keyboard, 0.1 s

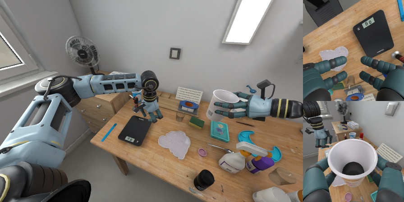R 298 275 323, -62 42 66, 73 0 69, 68, tips 19 -44 131, 19 41 131, -19 39 131, -19 -42 131. L -8 413 362, 0 100 0, -63 0 78, 25, tips 19 21 109, 19 -21 109, -19 -21 109, -19 20 109. Base. Head 23 39. Camera 618, 0 63 78, 100 0 0

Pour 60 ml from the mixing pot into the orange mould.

R> x15 B 26 11 0.0
